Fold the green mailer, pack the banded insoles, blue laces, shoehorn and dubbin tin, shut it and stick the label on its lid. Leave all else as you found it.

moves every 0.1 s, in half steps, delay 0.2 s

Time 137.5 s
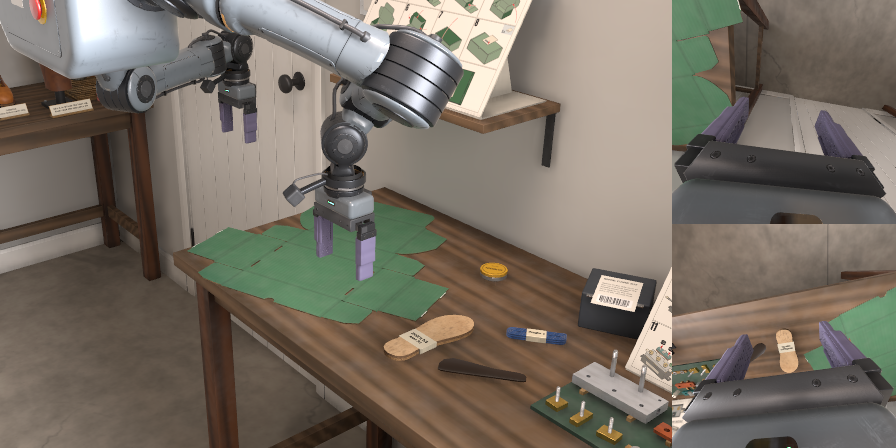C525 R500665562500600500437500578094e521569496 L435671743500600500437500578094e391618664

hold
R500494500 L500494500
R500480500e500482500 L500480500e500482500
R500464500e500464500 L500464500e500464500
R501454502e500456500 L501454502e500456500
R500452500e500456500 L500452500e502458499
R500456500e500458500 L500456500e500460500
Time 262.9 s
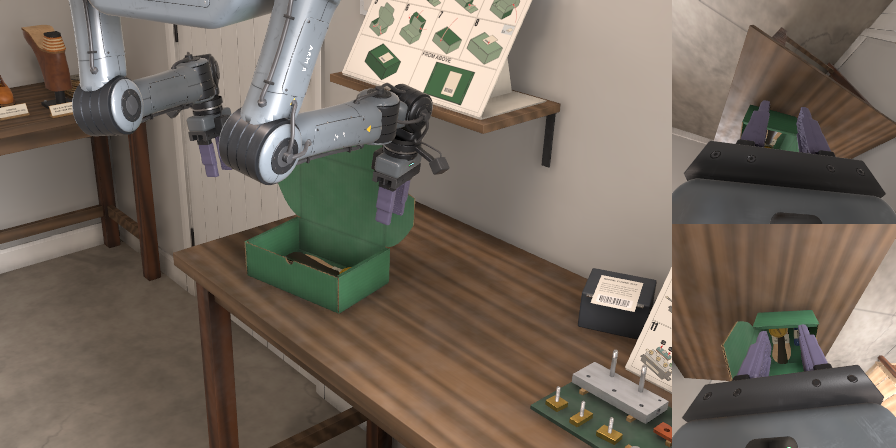C525 R521667616488599508449500414040e471605542 L432672683515598491551500586040e399610602

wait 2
Le492504507
hold
L500500500e489504515
Le488504519
hold
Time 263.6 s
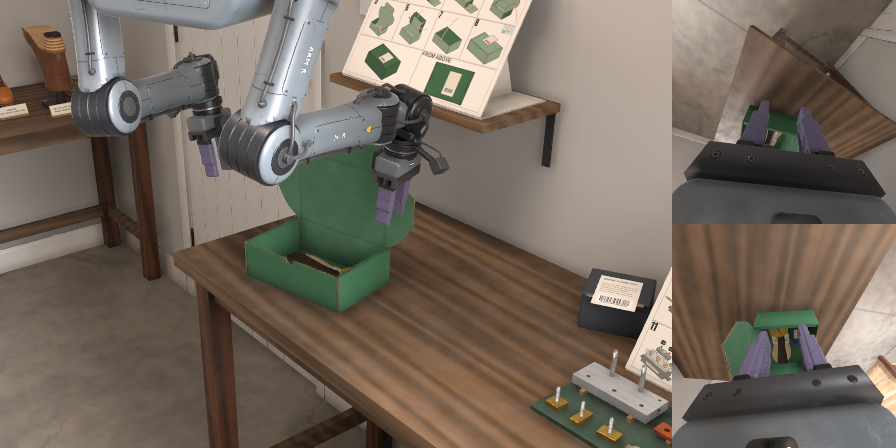C525 R521667616488599508449500414040e471606542 L432672683515598491551500586040e398611604

hold
hold
hold
hold
Re507502497
Re514504493
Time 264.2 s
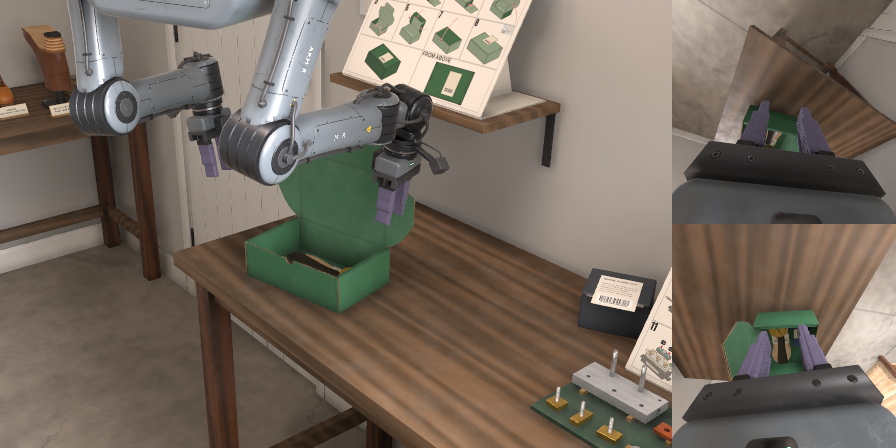C525 R521667616488599508449500414040e471606542 L432672683515598491551500586040e397611606

Re517504494
Re518504496
hold
hold
hold
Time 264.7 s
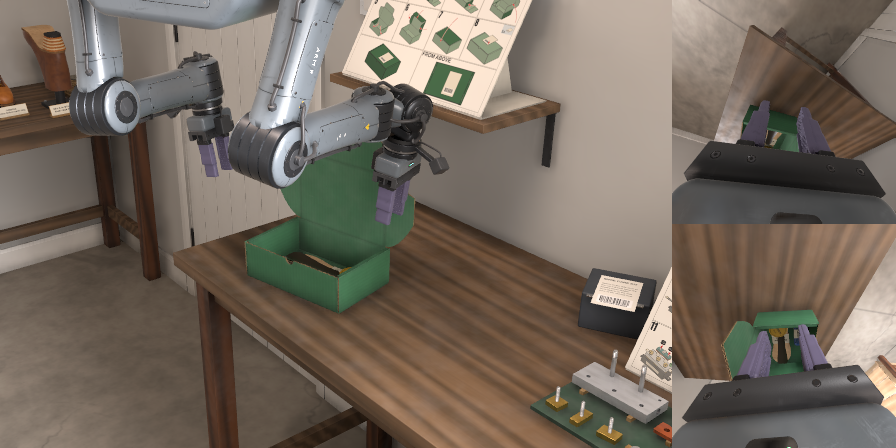C525 R521667616488599508449500414040e474607541 L432672683515598491551500586040e397611606

B499501497
R500500500 B495502485
B490505469
B486507457
B486507457
B490505470
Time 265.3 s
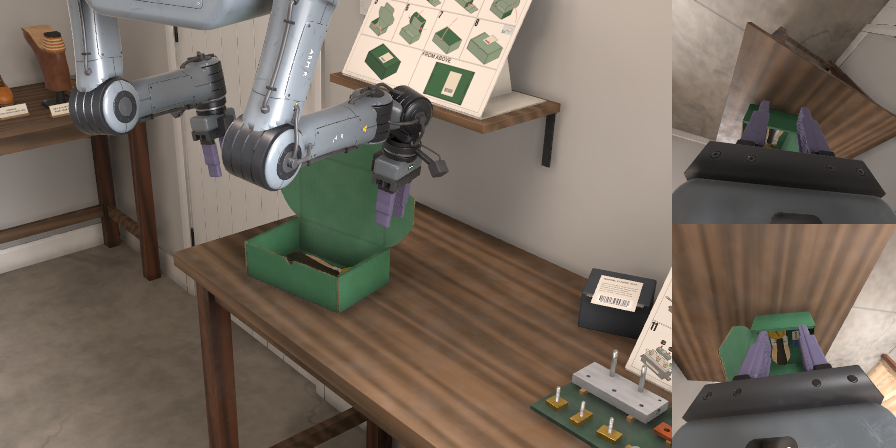C525 R520667609488599508444500417040e467607536 L436672682514598490557500582040e395611607

hold
hold
hold
hold
hold
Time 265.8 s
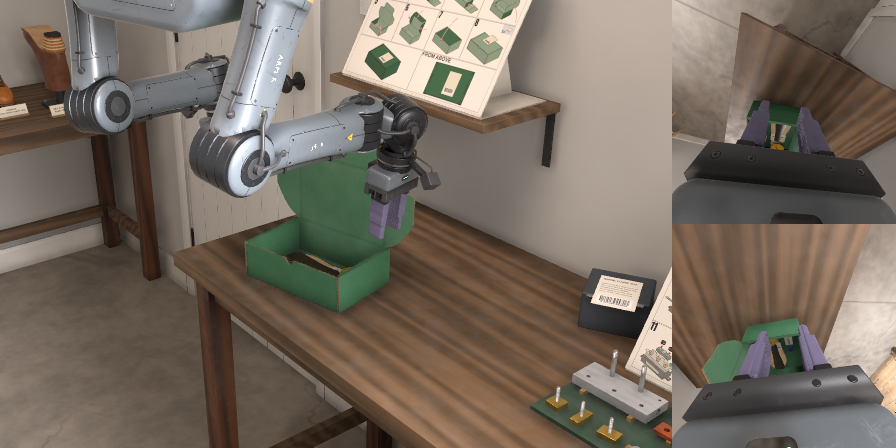C525 R519667602489599509438501422040e462607533 L440672680513598489562500578040e394611608

hold
R522500524 L516500513
R546500549 L533500526501500502500
R570498574 L552498542503500503500
R580498581 L558498547503500503500
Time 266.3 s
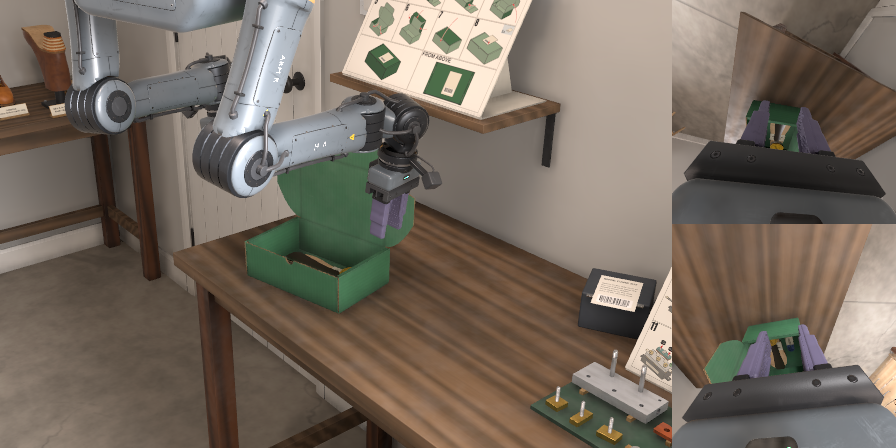C525 R521668605489599509438500422040e467609538 L442672681513598489562500578040e396612612

R576498576500502500500 L557498543
R559498566 L551500532503502501500
R515500550 L543502501
R471500543 L543500473
R446502539 L548500456
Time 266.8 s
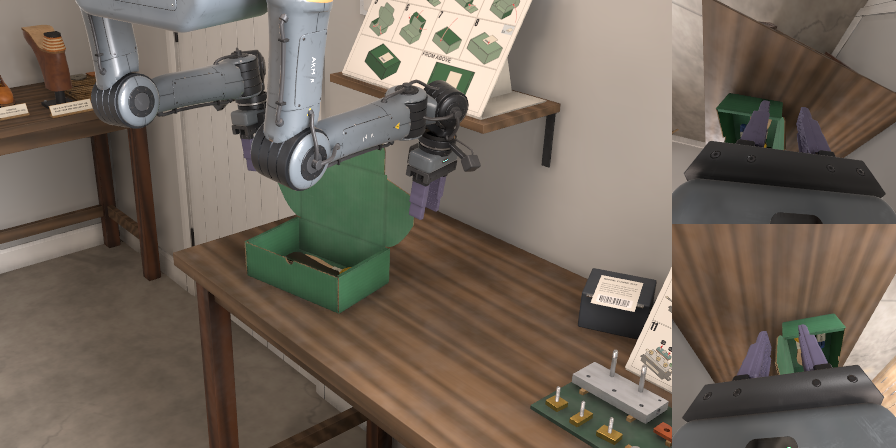C525 R539667623489599509437500422040e482612555 L455671692511599491563500578040e402612623

R445500542 L553500454
R456500536 L544500464
R471500524500500500460 L526500479500498500460
R483500513 L512500491
hold
